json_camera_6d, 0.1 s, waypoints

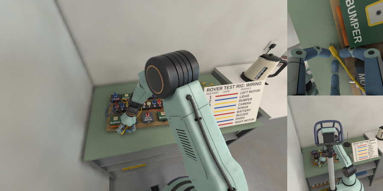R -130 229 716, -35 81 47, 58 -20 79, 22, tips 0 -19 133, 17 10 133, -16 9 133. Base. Camera 1554, 0 -68 -73
{"arm": {"position": [-0.130, 0.229, 0.716], "rotation": [-0.730, -0.555, 0.399, 0.584, -0.204, 0.785], "gripper": 0.022, "thumb": [0.000, -0.019, 0.133], "index": [0.017, 0.010, 0.133], "middle": [-0.016, 0.009, 0.133]}, "base": [0.000, 0.000, 0.000]}

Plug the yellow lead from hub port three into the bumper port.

{"arm": {"position": [-0.130, 0.230, 0.717], "rotation": [-0.729, -0.559, 0.395, 0.583, -0.206, 0.786], "gripper": 0.012, "thumb": [0.000, -0.014, 0.133], "index": [0.012, 0.007, 0.133], "middle": [-0.012, 0.007, 0.133]}, "base": [0.000, 0.000, 0.000]}
